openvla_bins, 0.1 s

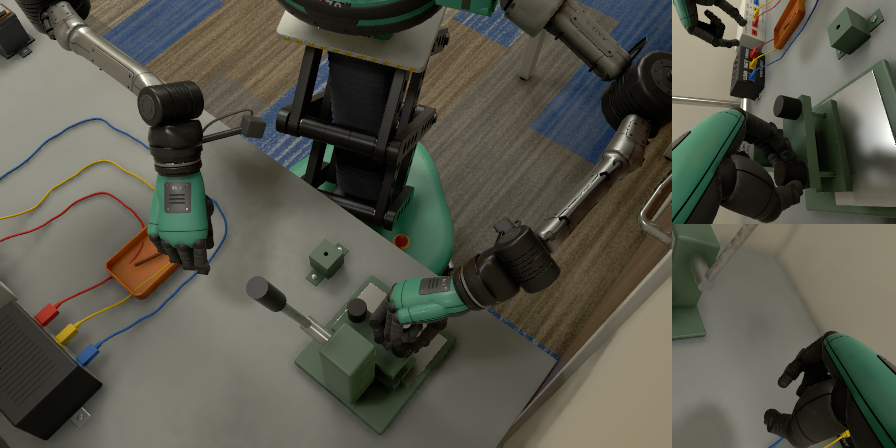R -184 43 906, 4 55 84, 0 84 -55, 14, tips 15 27 124, 15 67 125, 6 44 74, -9 40 66, -21 39 59. L 94 162 886, -18 81 56, 96 28 -10, 19, tips 16 -31 124, 23 -65 125, 6 -66 125, -10 -40 63, -21 -40 57. Base. Camera 958, -4 -49 -87

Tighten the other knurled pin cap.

128 128 128 128 128 128 36 128 128 128 128 128 128 128 128 128 128 128 128 128 128 128 129 129 127 128 144 158 13 128 129 129 128 128 128 128 128 128 128 128 128 128 128 128 128 128 128
